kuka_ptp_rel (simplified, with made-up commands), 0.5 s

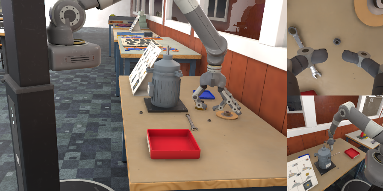R joints 12 58 -19 88 15 44 -5, 610 -255 59, 1 0 -100, 64 -77 0, 24, tips 0 -25 158, 30 124 157, 0 22 161, -30 123 159. Torso joints 763. Base. Camera -317 -1035 488, 55 77 -31, 82 -57 4

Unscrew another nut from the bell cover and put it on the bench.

PTP_REL {A1 -3.11, A2 -14.34, A3 2.62, A4 9.40, A5 -10.23, A6 3.51, A7 -13.88}
GRIP(23.9)
